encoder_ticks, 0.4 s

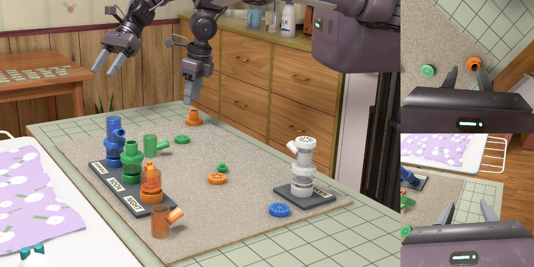R joints 92 47 -96 79 -40 7 -94, 708 -176 1026, 54 46 -70, 64 -77 0, 58. L joints 101 -5 -105 81 -70 5 -36, 466 -123 951, 13 -9 -99, -55 -84 0, 42. Torso joints 745. Base. Camera 670 1282 1371, -15 -93 -35, -99 16 1
3092,2577,955,2942,1591,2129,976,58,3195,1988,852,2968,1252,2110,1641,42,745,0,0,2048

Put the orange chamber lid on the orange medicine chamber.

3092,2576,955,2942,1591,2127,977,58,3175,1944,852,2946,1254,2083,1693,43,745,0,0,2048
